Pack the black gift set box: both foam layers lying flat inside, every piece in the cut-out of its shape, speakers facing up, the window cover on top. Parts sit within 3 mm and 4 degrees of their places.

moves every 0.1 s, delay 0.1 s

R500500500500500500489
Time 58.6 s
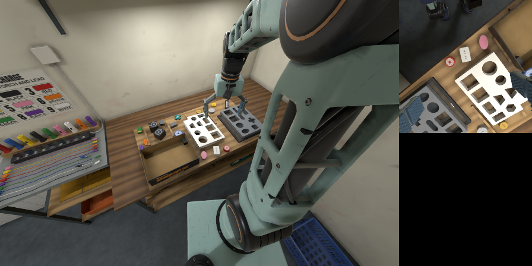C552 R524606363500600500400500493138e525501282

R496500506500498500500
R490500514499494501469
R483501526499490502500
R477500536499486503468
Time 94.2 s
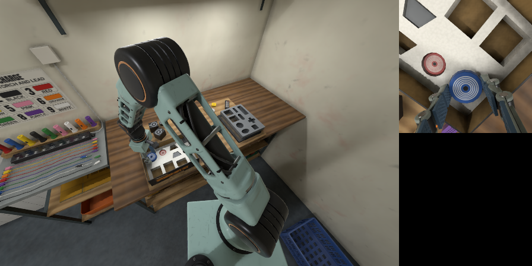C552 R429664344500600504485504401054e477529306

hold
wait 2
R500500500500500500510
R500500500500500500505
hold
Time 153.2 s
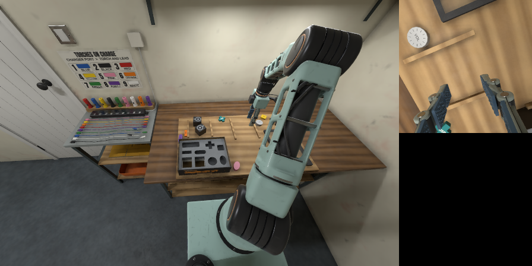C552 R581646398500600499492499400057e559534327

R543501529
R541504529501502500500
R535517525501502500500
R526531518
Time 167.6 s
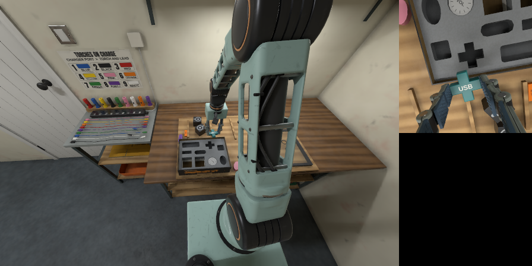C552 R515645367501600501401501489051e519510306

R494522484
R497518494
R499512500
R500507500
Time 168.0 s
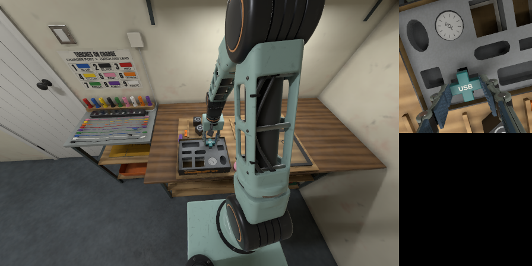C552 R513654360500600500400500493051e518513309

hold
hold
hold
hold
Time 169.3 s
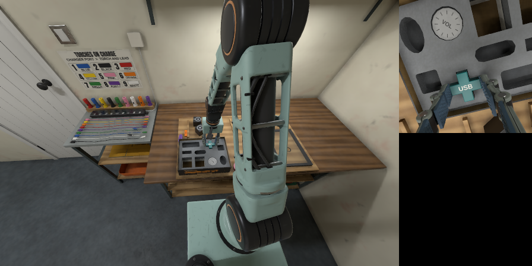C552 R513658360501600501400501494051e517514312

hold
R500500500500500500510
R500500500500500500508
hold
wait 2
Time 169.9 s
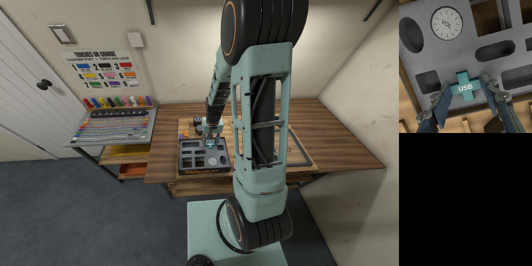C552 R513658360501600501400501494059e517514312

hold
R500498500
R500490501
R499480502500502500500
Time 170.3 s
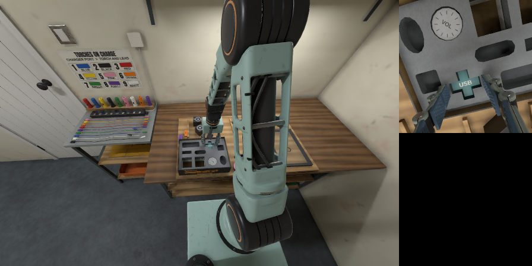C552 R513656360501600501400501494059e517513310

R496475509500507500500
R493476517500513500503
R492485521500516500500
R492494522500517500504
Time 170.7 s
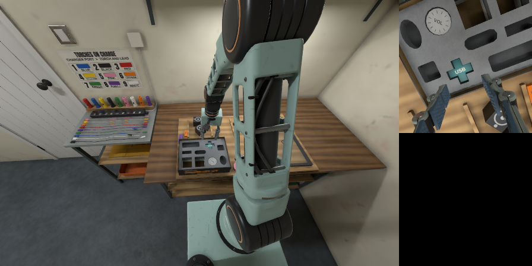C552 R510646367501600501401501511062e516511307

R492498522499517500500
R491500522499517500500
R491500522500517500500
R492500522501517500500
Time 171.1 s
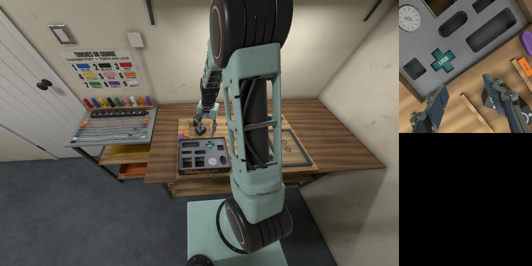C552 R507646377501600500407501537063e512516312

R492500522501517500500
R492501522501517500503
R491501522500517501500
R491501522500517501503
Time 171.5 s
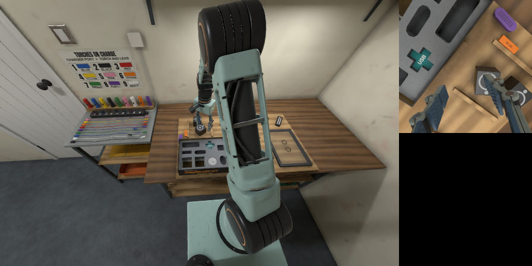C552 R503646386501600500420501560066e507521318

R492505522500517500500
R492509520501516500500
R493516516501513500500
R496520510501508500500
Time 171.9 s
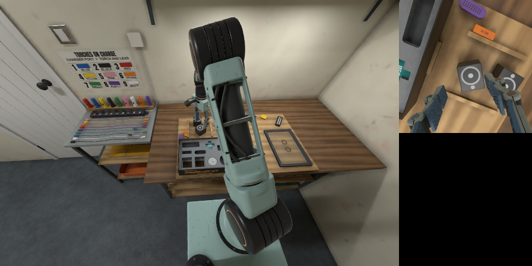C552 R500650395501600500437501577068e503528324

R499518505500504500500
R500511502
R500505500
R500501500
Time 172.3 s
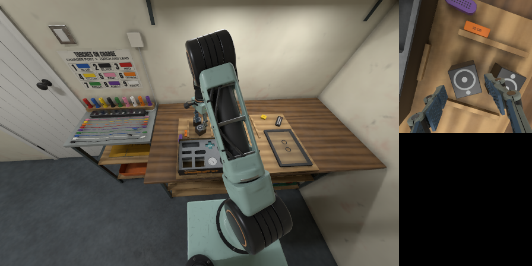C552 R499656396501600499439501580068e502532327

R500500500
hold
R500501500
R500508500
R500515499
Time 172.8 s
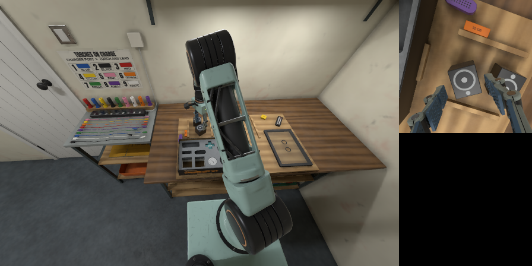C552 R499657397501600500439501579068e502532328

R500515499
R500511500
R500505500
R500502500
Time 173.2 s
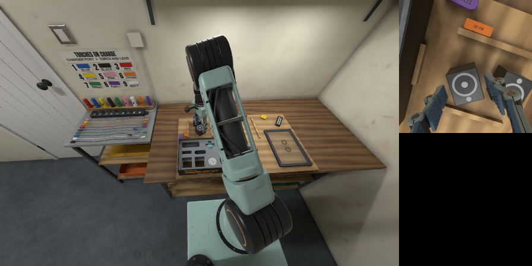C552 R499662396501600500439501579068e502535329

hold
R500500500501500500475
hold
R500500500500500500500
hold
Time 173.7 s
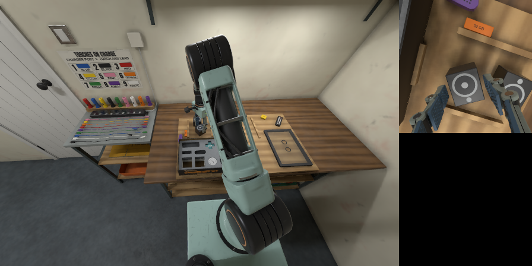C552 R499662396501600500439500579053e501534329

hold
hold
hold
hold
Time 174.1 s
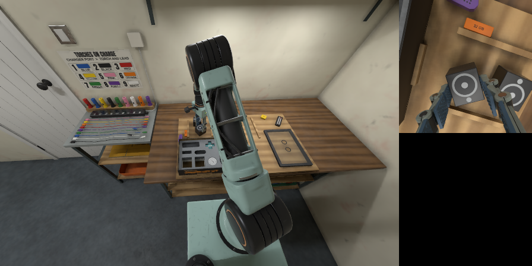C552 R499662396501600500439500579051e502534329

R500489500
R500477500
R500462500
R500454498500499500500
